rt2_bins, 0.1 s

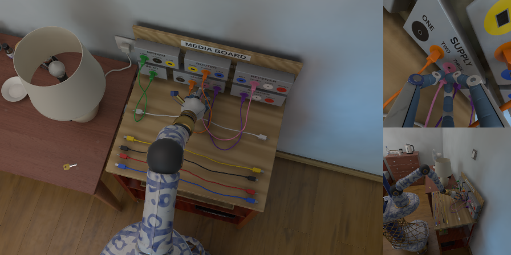R 725 -63 847, 86 -21 -47, 0 -91 42, 5, tips 0 -13 146, 3 2 141, -11 10 146. Base. Camera 92 -105 2248, 33 4 -94, 12 -99 0

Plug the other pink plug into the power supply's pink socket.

0 130 128 128 128 128 128 255 128 128 128 128 128 128 128 128 128 128 128 128
